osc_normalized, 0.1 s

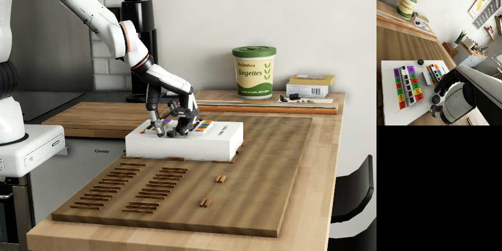R 574 33 103, -1 -1 -100, 80 60 -1, 36, tips 21 38 177, 34 95 178, 9 95 178, -14 57 94, -30 55 85. Base. Camera 1034 -1577 544, -24 94 -25, 97 24 -4

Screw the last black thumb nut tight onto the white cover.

[-0.002, -0.003, -0.006, -0.001, 0.002, 0.254, 0.45, 0.000, 0.000, 0.000, 0.000, 0.000, 0.000, 0.000, 0.000, 0.000, 0.000, 0.000, 0.000, 0.000, 0.000, 0.000, 0.000, 0.000, 0.000]
